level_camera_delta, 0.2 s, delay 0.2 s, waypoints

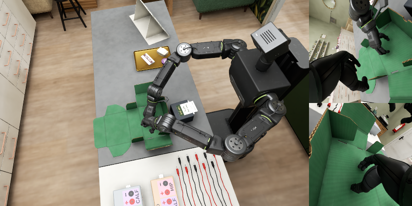R -69 1141 547, 0 100 0, -39 0 -92, 48, tips 12 8 104, 20 69 105, 6 69 105, -8 33 55, -18 33 50. L -83 993 424, -35 91 -22, 54 1 -84, 21, tips 14 -17 95, 13 -64 98, 5 -36 62, -9 -34 55, -18 -33 50. Base. Camera 1156, -4 86 50, 100 4 0

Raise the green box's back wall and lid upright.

R502515500500499500501t501502500i501503500m501503501r500500500l500500498 L499500499500500500538t499526509i500475506m500500499r500500499l500500500 B501501500
